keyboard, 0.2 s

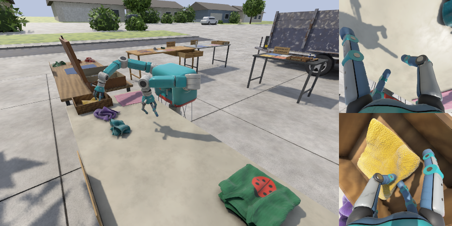R -655 591 1324, -36 90 -25, 74 43 51, 4, tips 0 -7 121, 76 0 122, 0 11 121, -76 0 122. L -134 523 967, 8 100 5, -82 10 -57, 37, tips 0 25 123, 94 0 110, 0 -25 123, -96 0 108. Base. Camera 640, 0 49 87, 100 1 0

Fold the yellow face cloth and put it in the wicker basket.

R> d5 f5 w3 i1 l2 x4
